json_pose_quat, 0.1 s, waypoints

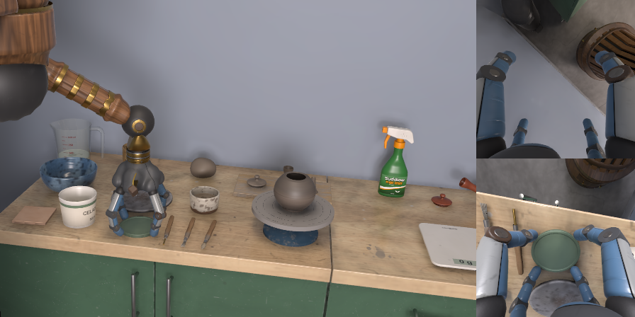R 610 -288 19, 0 0 -100, 58 82 0, 102, tips 0 -60 179, 61 0 179, 0 61 179, -61 0 179. L 412 409 152, 0 0 -100, 0 -100 0, 195, tips 0 110 179, 110 0 179, 0 -110 179, -110 0 179. Camera -673 -672 753, 92 9 -38, 12 -99 6
{"right": {"position": [0.610, -0.288, 0.019], "rotation": [0.001, -0.303, -0.953, 0.000], "gripper": 0.102, "thumb": [0.000, -0.060, 0.179], "index": [0.061, 0.000, 0.179], "middle": [0.000, 0.061, 0.179], "ring": [-0.061, 0.000, 0.179]}, "left": {"position": [0.412, 0.409, 0.152], "rotation": [0.000, 1.000, 0.000, -0.001], "gripper": 0.195, "thumb": [0.000, 0.110, 0.179], "index": [0.110, 0.000, 0.179], "middle": [0.000, -0.110, 0.179], "ring": [-0.110, 0.000, 0.179]}}

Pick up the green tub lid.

{"right": {"position": [0.610, -0.288, 0.020], "rotation": [0.000, -0.298, -0.955, 0.000], "gripper": 0.057, "thumb": [0.000, -0.039, 0.173], "index": [0.030, 0.000, 0.170], "middle": [0.000, 0.031, 0.170], "ring": [-0.031, 0.000, 0.170]}, "left": {"position": [0.413, 0.408, 0.152]}}
